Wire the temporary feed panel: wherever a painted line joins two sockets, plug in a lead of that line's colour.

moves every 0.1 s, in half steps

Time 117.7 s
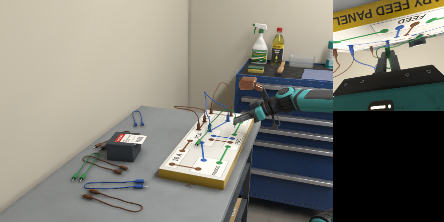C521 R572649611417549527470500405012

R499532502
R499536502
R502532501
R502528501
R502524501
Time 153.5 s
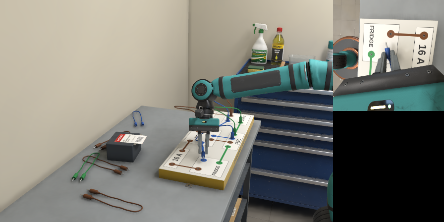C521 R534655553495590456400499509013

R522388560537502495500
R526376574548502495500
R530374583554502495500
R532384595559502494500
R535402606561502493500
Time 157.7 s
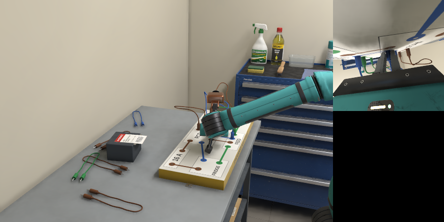C521 R550662608510552585401499513013

hold
hold
hold
hold
R499500502504502501500
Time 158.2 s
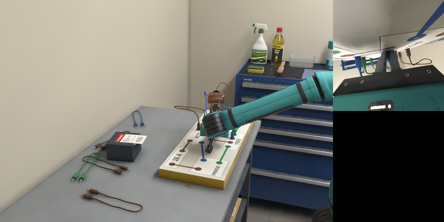C521 R550662608509553584401499512012

R502498501
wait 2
R502498501500500500500
hold
R502494501
R502488501500500500514
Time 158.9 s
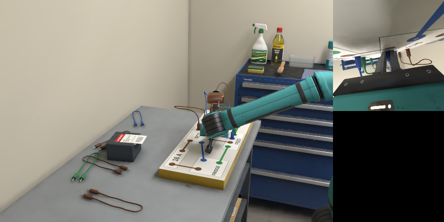C521 R550662608510553584401500512013

R502486501
R502486501
hold
hold
hold
R500492494
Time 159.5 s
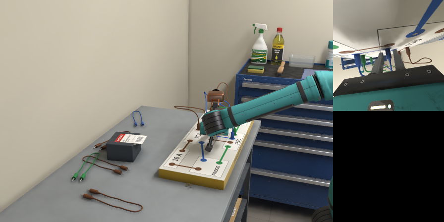C521 R550661608510553584401500512027

R501486485
R498472474499496502500
R497458465497492501500
R493440462493480502500
R491426463489468501500
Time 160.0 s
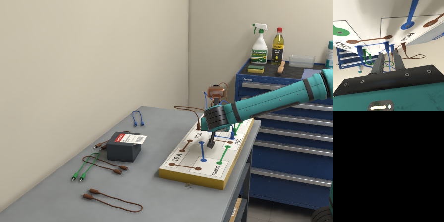C521 R549654602506555584400499507027

R488414473483452501500
R488406479479442501500
R486402485477434499500
R485400487477430499500
R485400489478428495500
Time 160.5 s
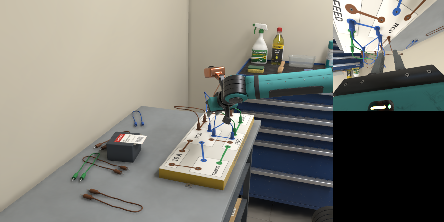C521 R546633598471568567408499461027

R483400488479426493500
R478408484480426491500
R470422477482426490500
R458446467483428488500
R447468457486428485500
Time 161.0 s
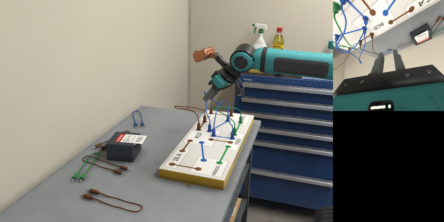C521 R539617593450580534440497420027

R435490447487428483500
R428504443489426482500
R427514440492426480500
R427516440494428479500
R428518438497428478500
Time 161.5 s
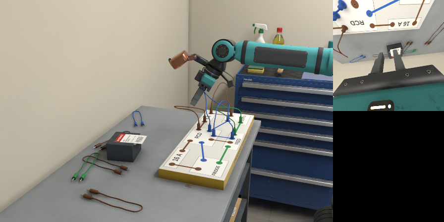C521 R525618582452587505485497401027

R426518438499428479500
R426518438501428477500
R425518440503428478500
R425518440507428477500
R425518440509428478500
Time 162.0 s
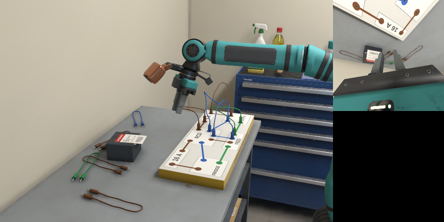C521 R507622567472595485542498409027

R426518438513428479500
R426518438514428482500
R424516437516428484500
R423516439520430485500
R423516439521430488500
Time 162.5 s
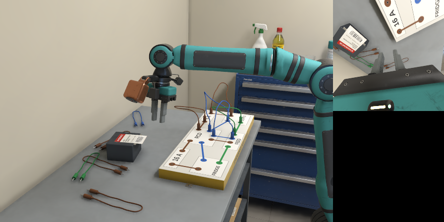C521 R491626554493599488583499444027

R425516440522430490500
R425514440523430493500
R423514439525430495500
R423514439524430497500
R423514439525430500500
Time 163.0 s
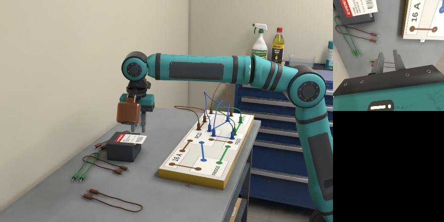C521 R474630541500600505600500494027

R423514439524430504500
R424514437525430506500
R424514437524432510500
R423516439523432512500
R426522442522432516500
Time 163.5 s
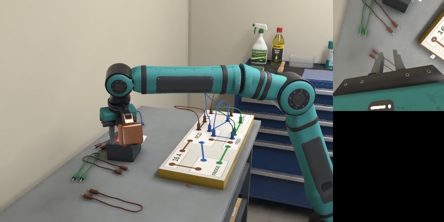C521 R457633528487597520589502545027

R430530443522430518500
R436542445521430519500
R441548449518432521500
R449558456515440520500
R459562465511448518500
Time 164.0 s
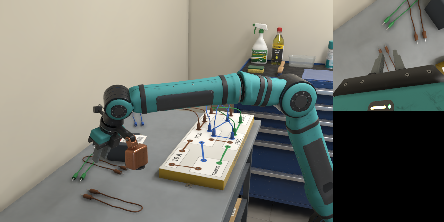C521 R443644517464591522556503582027

R472562476506464515500
R484554484503476509500
R494540492
R499528496
hold
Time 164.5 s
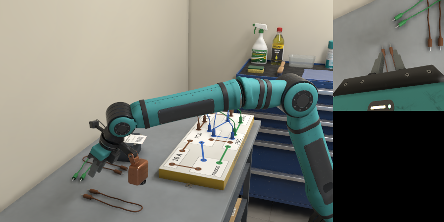C521 R440654513456588518544504590027

R502506501
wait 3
R502496501
hold
hold
R502496501
hold
hold
R501510504502498501500
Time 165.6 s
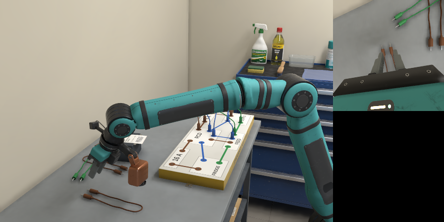C521 R440655513456588518544504590027

R498528508504498501497
R494554511506498500500
R492568510506500500500
R496572507506500500500
R499562504
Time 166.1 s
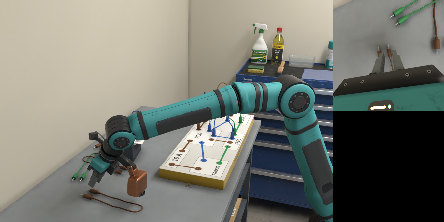C521 R439664515456587520543501590024

R501546503
R501528503
hold
R502502501
hold
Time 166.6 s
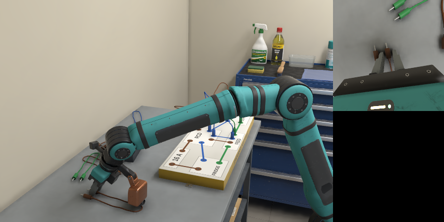C521 R438673515456587522543500590024

R502498501500500500477
hold
hold
hold
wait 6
R500482500
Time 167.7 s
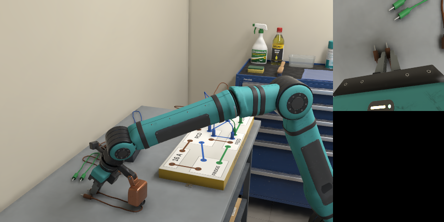C521 R439673515456587522543500590012

R499460502498502499500
R495422509492512498500
R489388520485526495500
R476360528476538496500
R468346534470546496500
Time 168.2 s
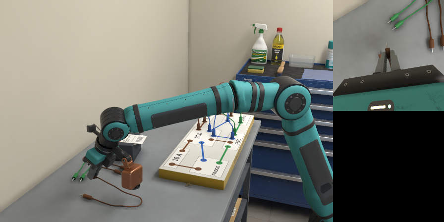C521 R436656518460590520554505584012

R463338536465552499500
R463334536462556500500
R464334534461556504500
R465334531461556508500
R474338527462556513500
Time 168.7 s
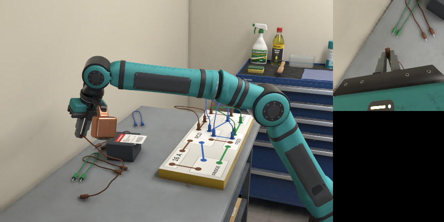C521 R428621525466594509582525552012

R484344522465556518500
R501360517467556519500
R515378513468556519500
R525398508468556519500
R534412507471554518500
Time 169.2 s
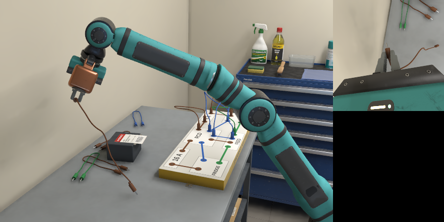C521 R428593528457590501590543506012

R548412507472554514500
R569408514475554511500
R603406527474554508500
R635410538475554506500
R654430544475550505500
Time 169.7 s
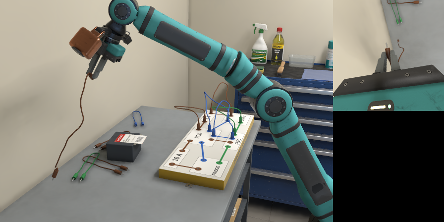C521 R444574532451587503580546461012

R656456545478546503500
R654480544480544502500
R660494544478546503500
R669500543477548505500
R677504543476552509500
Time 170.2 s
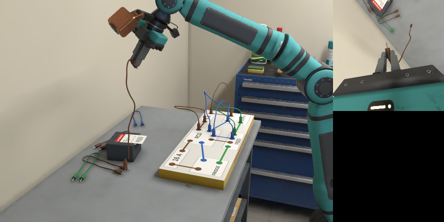C521 R478569543450586506558539429012

R680506540475552511500
R682512541474554515500
R681520538475556517500
R672538539479556520500
R662558540481556521500
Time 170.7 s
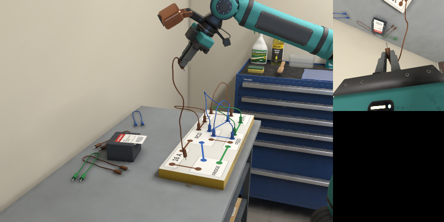C521 R516573552443581511520527406012

R637580543484554524500
R615592546486554525500
R591600549489554528500
R576602550491554529500
R567600553494552530500
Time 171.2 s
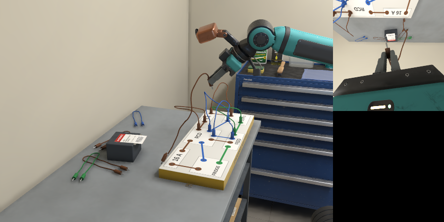C521 R540592562436571527476515404012

R560600553497550528500
R555598556499548529500
R553600557501546528500
R550598560504544527500
R549598562507542523500
